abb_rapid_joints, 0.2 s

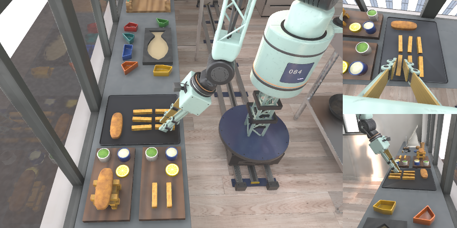R joints 49 48 125 55 -26 -10, 420 -631 36, -4 -50 -86, -100 8 0, 26. Torso joints 222. Camera 1009 -632 793, -64 3 -76, 3 100 1
MoveAbsJ [48.8,48.2,125.4,54.7,-26.2,-10.4], vmax, fine, tool0;
g_MoveTo 26.2;
Set_torso [222.3];

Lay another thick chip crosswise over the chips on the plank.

MoveAbsJ [48.9,48.3,125.4,54.2,-26.3,-9.9], vmax, fine, tool0;
g_MoveTo 13.2;
